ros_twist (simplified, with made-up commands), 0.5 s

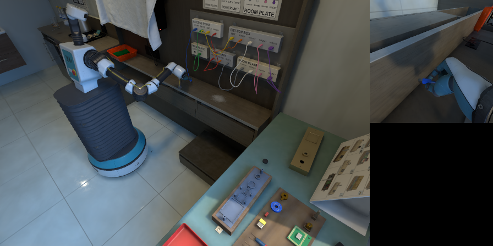R 584 -495 798, 84 -22 -50, 2 93 -37, 1, tips 15 35 124, 17 57 126, 7 45 63, -10 42 56, -22 42 51. Base. Camera -488 -1435 1643, 53 51 -68, 65 -76 -7

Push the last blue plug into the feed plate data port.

twist: {linear: {x: 0.074, y: 0.176, z: 0.022}, angular: {x: 0.72, y: 0.00, z: -0.67}}
gripper: {position: 0.000}
thumb: {thumb_x: 0.000, thumb_y: 0.000, thumb_z: 0.000}
index: {index_x: 0.000, index_y: 0.000, index_z: 0.000}
middle: {middle_x: 0.000, middle_y: 0.000, middle_z: 0.000}
ring: {ring_x: 0.000, ring_y: 0.000, ring_z: 0.000}
little: {little_x: 0.000, little_y: 0.000, little_z: 0.000}
cmd_vel: {linear: {x: 0.000, y: 0.000}, angular: {z: 0.000}}
